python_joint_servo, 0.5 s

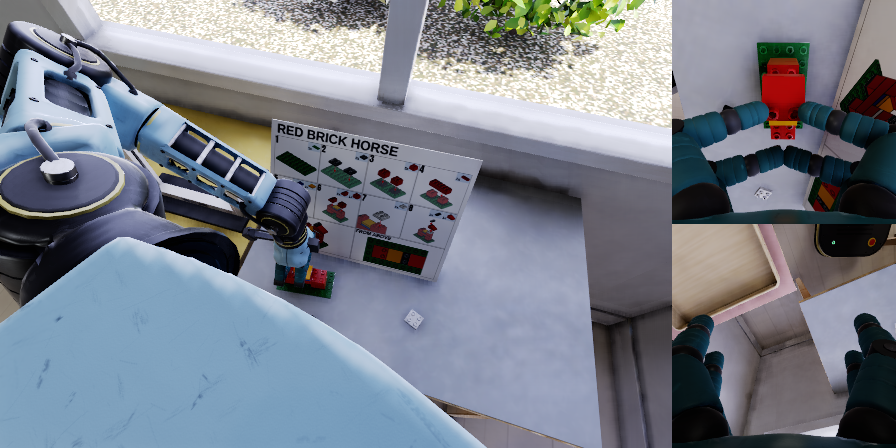R joints 55 128 -40 127 -61 93 99, 259 -440 449, 0 0 -100, 0 100 0, 112, tips 19 -66 131, 19 66 131, -19 66 131, -19 -66 131. L joints 69 78 -121 132 -132 59 98, 254 274 95, 0 0 -100, 87 50 0, 19, tips 19 17 110, 19 -18 110, -19 -6 104, -19 6 104. Torso joints 825. Base. Head 40 60. Camera 103 43 728, 38 32 -87, 64 -77 0
right.servo_j([0.960, 2.239, -0.701, 2.218, -1.062, 1.625, 1.727])
right.gripper.move(0.112)
right.move_thumb(0.019, -0.066, 0.131)
right.move_index(0.019, 0.066, 0.131)
right.move_middle(-0.019, 0.066, 0.131)
right.move_ring(-0.019, -0.066, 0.131)
left.servo_j([1.208, 1.354, -2.104, 2.308, -2.312, 1.024, 1.713])
left.gripper.move(0.019)
left.move_thumb(0.019, 0.017, 0.110)
left.move_index(0.019, -0.018, 0.110)
left.move_middle(-0.019, -0.006, 0.104)
left.move_ring(-0.019, 0.006, 0.104)
torso.move(0.825)
base.move(0.000, 0.000, 0.000)
head.move(0.698, 1.048)

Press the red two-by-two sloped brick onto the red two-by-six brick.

left.servo_j([1.176, 1.342, -2.114, 2.276, -2.350, 0.973, 1.729])
left.gripper.move(0.005)
left.move_thumb(0.019, 0.007, 0.104)
left.move_index(0.019, -0.002, 0.098)
left.move_middle(-0.019, -0.004, 0.102)
left.move_ring(-0.019, 0.004, 0.102)
